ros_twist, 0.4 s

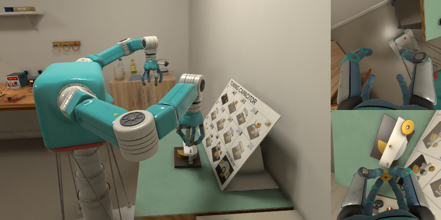R 402 -378 964, -1 0 -100, 77 -64 -1, 20, tips 0 -16 121, 16 0 121, 0 17 122, -17 0 122. L 401 161 1049, 0 0 -100, 17 -98 0, 80, tips 0 46 123, 47 0 124, 0 -47 124, -47 0 124. Base. Camera 123 -1006 1376, 26 88 -39, 95 -30 -3

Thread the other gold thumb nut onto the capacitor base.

right_twist: {linear: {x: 0.006, y: 0.024, z: 0.000}, angular: {x: 0.01, y: 0.00, z: 1.91}}
right_gripper: {position: 0.005}
right_thumb: {thumb_x: 0.000, thumb_y: 0.000, thumb_z: 0.000}
right_index: {index_x: 0.000, index_y: 0.000, index_z: 0.000}
right_middle: {middle_x: 0.000, middle_y: 0.000, middle_z: 0.000}
right_ring: {ring_x: 0.000, ring_y: 0.000, ring_z: 0.000}
left_twist: {linear: {x: 0.000, y: 0.000, z: 0.000}, angular: {x: 0.00, y: 0.00, z: 0.00}}
left_gripper: {position: 0.080}
left_thumb: {thumb_x: 0.000, thumb_y: 0.000, thumb_z: 0.000}
left_index: {index_x: 0.000, index_y: 0.000, index_z: 0.000}
left_middle: {middle_x: 0.000, middle_y: 0.000, middle_z: 0.000}
left_ring: {ring_x: 0.000, ring_y: 0.000, ring_z: 0.000}
cmd_vel: {linear: {x: 0.000, y: 0.000}, angular: {z: 0.000}}
